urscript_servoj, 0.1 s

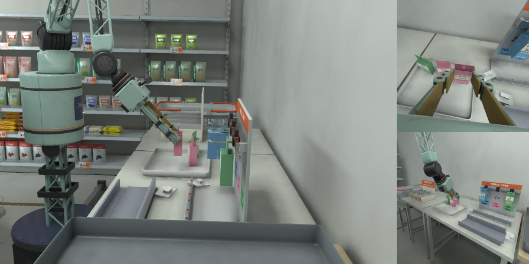R joints 55 54 114 110 39 18, 664 -557 144, 70 4 -71, 4 -100 -2, 53. Torso joints 222. Base. Camera 780 -1871 458, -2 97 -22, 100 2 2
servoj([0.9614, 0.9414, 1.9880, 1.9124, 0.6828, 0.3094])
rq_move(178)
set_torso([0.222])
set_base([0.000, 0.000, 0.0000])

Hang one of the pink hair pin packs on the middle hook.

servoj([0.9817, 0.9501, 1.8834, 1.8149, 0.6567, 0.4294])
rq_move(180)
